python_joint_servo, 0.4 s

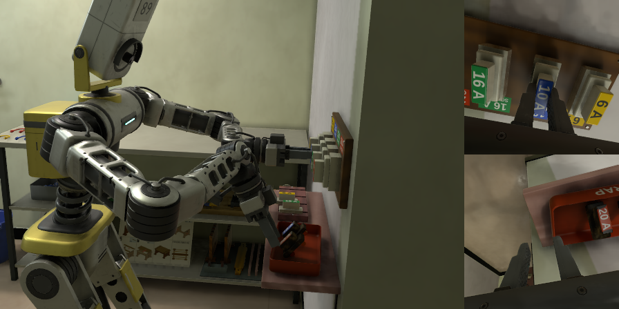R joints 73 41 -78 115 52 -87 72, 483 -136 104, 47 0 -88, 1 100 1, 33. L joints 72 29 -85 112 -16 -82 87, 573 63 251, 100 -1 0, 1 100 0, 17. Torso joints 414. Camera 483 -1155 576, -9 96 -27, 99 10 2
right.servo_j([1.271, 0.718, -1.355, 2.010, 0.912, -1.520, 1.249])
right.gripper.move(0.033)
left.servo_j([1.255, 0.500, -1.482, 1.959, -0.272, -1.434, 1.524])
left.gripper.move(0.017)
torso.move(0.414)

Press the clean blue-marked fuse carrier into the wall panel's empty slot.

left.servo_j([1.253, 0.499, -1.483, 1.955, -0.275, -1.431, 1.525])
left.gripper.move(0.028)
